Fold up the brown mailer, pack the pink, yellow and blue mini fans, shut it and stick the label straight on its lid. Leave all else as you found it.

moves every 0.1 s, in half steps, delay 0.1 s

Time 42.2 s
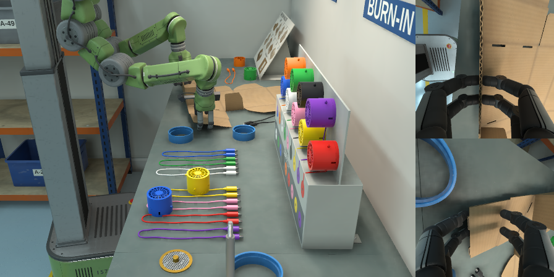C525 R494639593493588546486453587055t518464647i518535646m482536647r482464647e423589582 L473630665510599502598490515000t518501627i518487628m482486629r482501628e397595681

R501448552482500496500 L489526500502500487500
R503444563478500491500 L494528500501500485500
R503446569475500488500 L498526501502500487500
R503448569476500487500 L500522500502500489500t500494496r500482488
R508452565478502486500 L500516500501500491500
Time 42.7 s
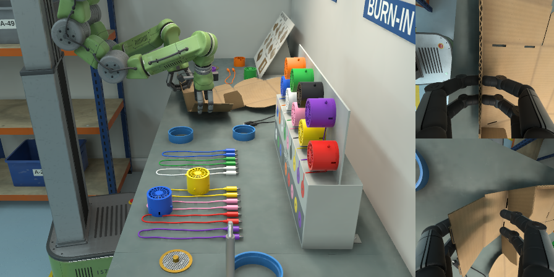C525 R494628607499595531484469594056t518464647i518535646m482536647r482464647e421587587 L472636665520598503597479515000t519501627i518487628m482487629r482501628e389599683

R510458566478502486500 L498512501500502494500
R506466572479502488500 L498506501501502496500
R497470577478502491500
R488476581480502492500 L498502501
R486484587483502495500
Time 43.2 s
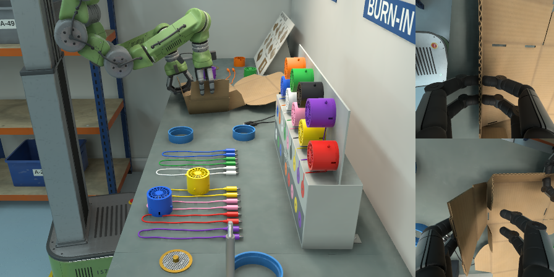C525 R496618624510599511484491598056t518464647i518535646m482536647r482463647e423584594 L473638665526597504595474516000t519501627i518487628m482487629r482502629e386600684

R485494590489502498500t501501499
R485506586
R489494553
R497460497i500499500m500498499
R504442452t499506500i500493500m500493499r500507499
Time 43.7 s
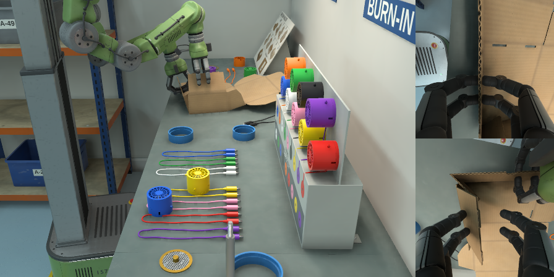C525 R493616644512599501485501599058t519461646i518535646m482536647r482463647e427582603 L473638665525597504595474516000t519501627i518487628m482487629r482501629e386600684

R508450432t499507500i500491499m500491499r500510499e491460474 Le502502499
R510464426t499507499i500490498m500490498r500511498e488462470 Le502504499
R510470426t500507499i500491499m500491499r500509499
R507472449t500496501i500508501m500508501r500492501
R501470485499500503500t500494501
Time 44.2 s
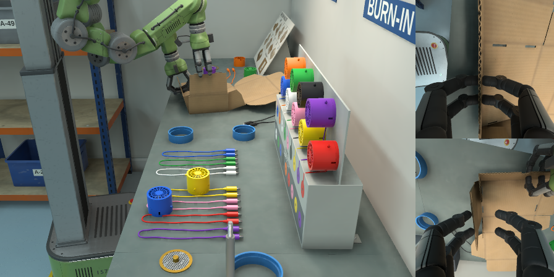C525 R495605629512599502485500599039t518470646i518525645m482526645r482474645e424574597 L473638665526597504595474515000t519501627i518487628m482487629r482502629e386600684

R492484520498500507500t500504501i500497501m500497501r500503501
R478508541497500510500t500512500i500494500m500492500
R467530552498500511500t500512500i500489500m500488500r500512500
R460538554498500513500t500507498i500490497m500490497r500510497e497504516 Le500502500
R452544544498500513500t500502500i500499500m500499500r500502500e488506508
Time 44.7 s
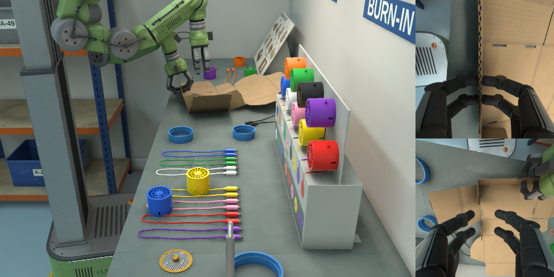C525 R492604634506600501485500599032t518477647i518525646m482524647r482475647e426571599 L473638665526597504595474515000t519501627i518487628m482487629r482501629e386600684

R439550526498498513500t500503499i500496499m500496499r500504499e473514495
R434554506500500511500t500511497i500487496m500487496r500514496e462518483
R437556496500500511500t500501500i500499500m500499500r500502500e461522480
R451560494499500509500t500497502i500503502m500504502r500497502e471524485
R473564495499500509500r500492503 Le500498500
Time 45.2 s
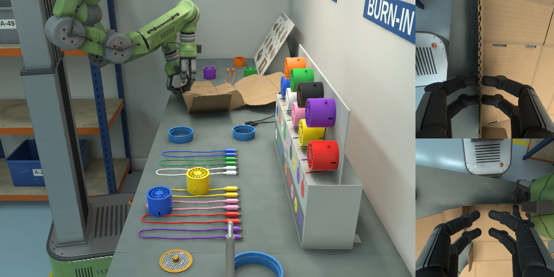C525 R477617639495600499484500599012t518485644i518513643m482513644r482487644e419574598 L473638665526597504595474515000t519501627i518487628m482487629r482502628e386600684

R489564498500500506500t500497501
R497562499500500506500
R499558498499500504500i500501500
R500550500499500504500
R500544500499500504500
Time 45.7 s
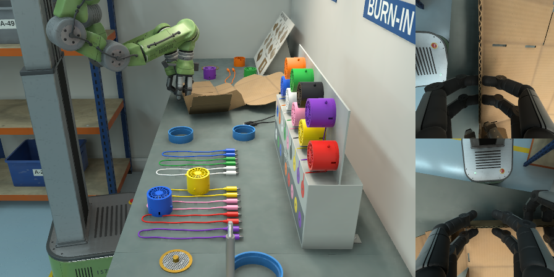C525 R473634639488599498484500599025t518479647i518520647m482521647r482479647e418581597 L473638665526597504595474515000t519501627i518487628m482487629r482502629e386600684

R499538498499500504500
R497534497 Lt500497498i500512493m500511493r500490495
R492536496499500504500 Lt500499500i500500501m500500501r500499500
R490530497 Lt500501500i500499500m500499500r500499500
R490522497r500498501 Lt500501500i500497500m500497500r500501500
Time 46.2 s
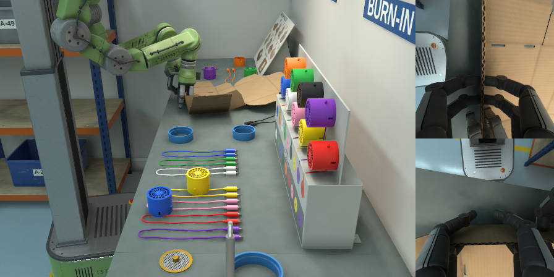C525 R475642639487599498484500599026t518479647i518521647m482520646r482480646e419585597 L473638665526597504595474515000t519503627i518487628m482487629r482502629e386600684

Rm500502501 Lt500502500i500497500m500497500r500501500
Ri500499500r500498502 Lt500502499i500496500m500496500r500502499
Rm500503502r500497502 Lt500513503i500491501m500491501r500513500
Lt500522503i500486501m500486501r500523499
Lt500526502i500482508m500482507r500528500
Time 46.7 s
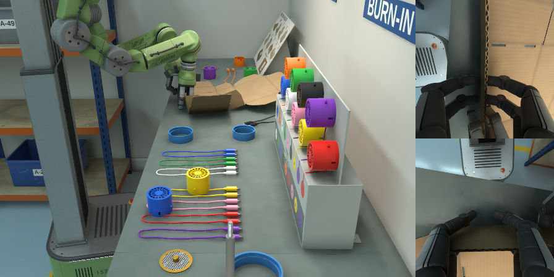C525 R475643639487599498484500599026t518479647i518521647m482520646r482480646e419585597 L473639665525597504596475515010t518508628i518482629m482482629r482507629e386600684

Rt501500500m500504502 L497486499498498501500t500519504i500481514m500483513r500522505
Rr500496502 L494462500495492504500t500511505i500489511m500489510r500512506
Rm500505502 L493438505492488507500i500494505m500494505
L495422510489484510500i500501498m500500498
L510422524488480513500i500502496m500502496r500500501
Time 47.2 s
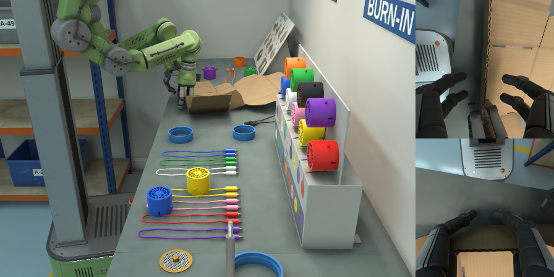C525 R475643639487599498484500599025t519479647i518521647m482519646r482480646e419585597 L471632666523597502595477520060t519536635i518460642m482461641r482536635e388599683

Rm500506503r500495503 L536434542486478515500i500503495m500503496
Rt499500500 L557450559486478515500i500502496m500502497
L568462567488480515500
Rm500507503 L571480570489480517500
Rt500500499i500501500m500507502r500494503 L572498568491480516500
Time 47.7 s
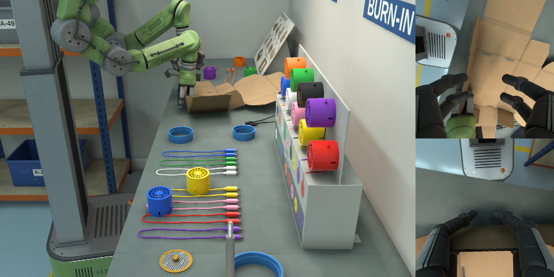C525 R475643639487599498484500599025t518479647i518521647m482519646r482480646e419585597 L481617677511599493592493539056t519536636i518464636m482464636r482536636e406590683

L571520564490480514500
Rm500508503 L570538560490480514500
Rm500508502r500493503 L568546557492480513500
L568548555493480515500
Rm500509503 L565548552494482513500
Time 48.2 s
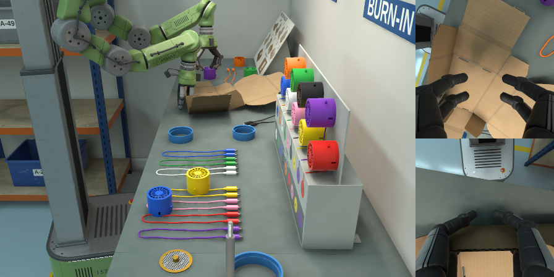C525 R475643639487599498485500599026t518479646i518521647m482519646r482480646e419585597 L499622693498599484583511555056t519536636i518464636m482464636r482536636e428584691

Rt500500501r500492503 L561544548496482512500
L552538539497484510500
L540530530496488508500
Rm500510502 L526520519498492505500
Ri500499499r500491502 L512510509
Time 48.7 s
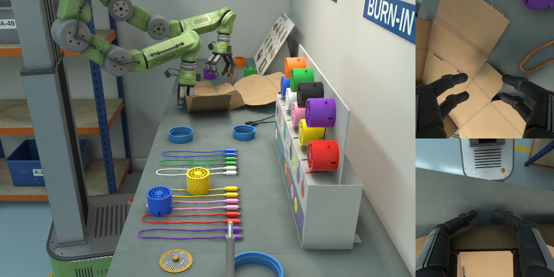C525 R475643639487599498485500599026t518479647i518521647m482519646r482480646e419585597 L513633705488597477572524565056t519536636i518464636m482464636r482536636e446575700

Ri500499500m500511502
Rr500491503 L499500498501500497500
Rt500501500m500511503r500491503
Rr500490503 L503510497503498501500
Rm500511503 L509534497506492504500
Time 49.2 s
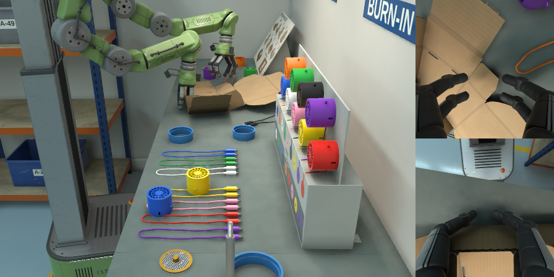C525 R475643639487599498485500599025t518479647i518521647m482520646r482480646e419585597 L515634706488597477571524566056t519536636i518464636m482464636r482536636e447573701

L515548499506488506500
Ri500501500m500512503 L515548499507488508500
Rt500499500r500489504 L502534495506494504500
L483516483504502501500
Rm500512504 L467504480501508497500
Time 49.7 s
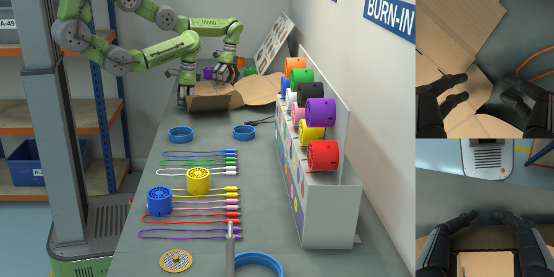C525 R475643639487599498485500599025t518480647i518521647m482520646r482480646e419585597 L517644706484597481565525572056t519536636i518464636m482464636r482536636e454567700

L466498480499512496500
L472496486495514493500
Rm500512503r500488503 L479490495494514489500
L483486500495514487500
L482484498497514486500
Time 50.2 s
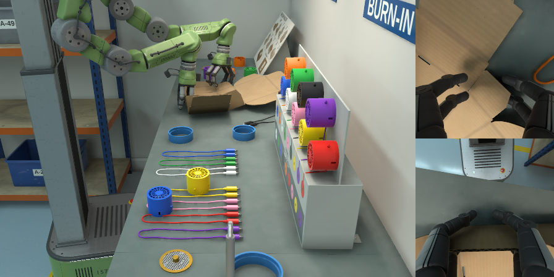C525 R475643639487599498485500599026t518479647i518521647m482521647r482480646e419585597 L511643702488597481573522565056t519536636i518464636m482464636r482536636e443579697

L478480497497518484500
L467474497493524481500
L457476492493528479500
Rr500487504 L453482487495530480500r500498500
Rm500513503 L457492481497532486500r500497500
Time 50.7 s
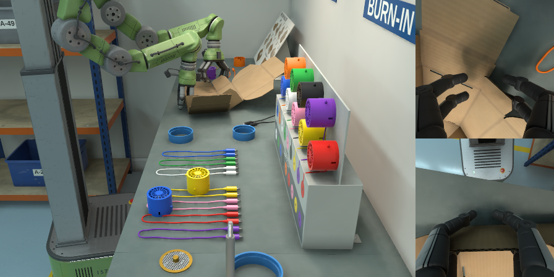C525 R475643639487599498485500599026t518479647i518521647m482521647r482480646e419585597 L504638701500597478586511549056t519536636i518464636m482464636r482538636e430588696

Ri500499500r500487503 L466502476498532488500
L479506465501532491500r500496499
L493506456506530494500
L510502450509524495500
Rr500487503 L525504445510516499500
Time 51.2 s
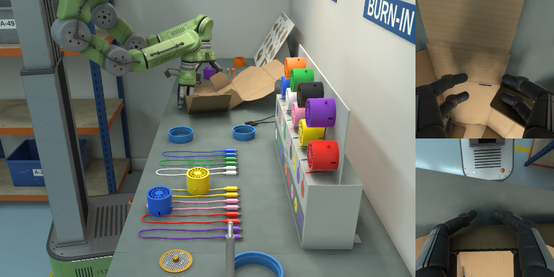C525 R475643639487599498485500599025t518479647i518520647m482521647r482479646e419585597 L497638694504597478597501523057t519536636i518464636m482464636r482536636e421593692

Rt500501499 L533506444511508500500r500498500
Ri500501500 L534514446509504501500
L527520455509502501500r500500501
Rm500513503r500486503 L519522470506500500500r500502501
Rt500499500 L510516486
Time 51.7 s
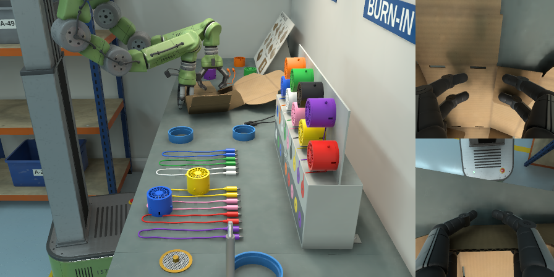C525 R475643639487599498485500599025t518480646i518521647m482521647r482480646e419585597 L504641681502599486599500515057t519536636i518464636m482464636r482533635e427591686

Rt500499501 L504508494502500499500r500503501
L497486499
L491458499500500500500
L485430499r500502500
L481410500498500501500r500502500
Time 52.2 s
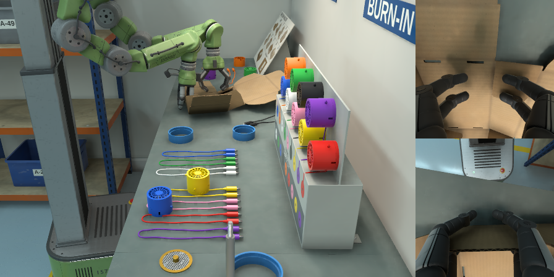C525 R475643639487599498485500599026t518479647i518521647m482521647r482479646e419585597 L505639679502599488599500515057t519536636i518464636m482464636r482535636e428590685

L479406514498500507500r500501500
L479412537499500515500
Rr500485504 L484440563502502525500r500499500
L488480581505502532500
Rm500513503 L492520581504502537500
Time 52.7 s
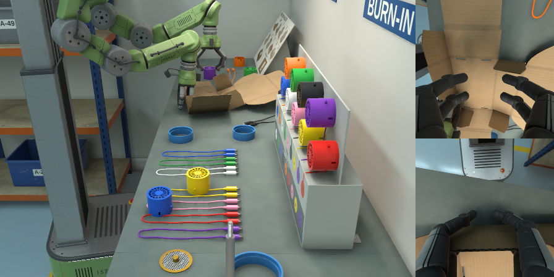C525 R475643639487599498484500599026t518479647i518521647m482521647r482479646e419585597 L500619686494599488599508515057t519536636i518464636m482464636r482537636e431579688

L499550570506502534500
L501558552506504530500
Rr500485503 L501552538504502524500
L500534523503502514500
L498516511
